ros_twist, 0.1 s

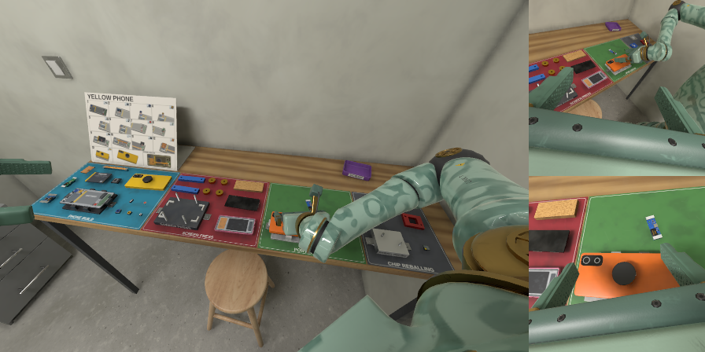R 397 -309 83, 69 -33 -64, -43 -90 0, 110. L 453 142 371, 1 -92 -39, -99 -5 9, 110. Base. Camera 126 -41 567, 64 -37 -67, -50 -87 0

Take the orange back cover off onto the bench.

right_twist: {linear: {x: -0.010, y: -0.007, z: -0.080}, angular: {x: 0.00, y: 0.00, z: 0.00}}
right_gripper: {position: 0.110}
left_twist: {linear: {x: 0.000, y: 0.000, z: 0.000}, angular: {x: 0.00, y: 0.00, z: 0.00}}
left_gripper: {position: 0.110}
cmd_vel: {linear: {x: 0.000, y: 0.000}, angular: {z: 0.00}}
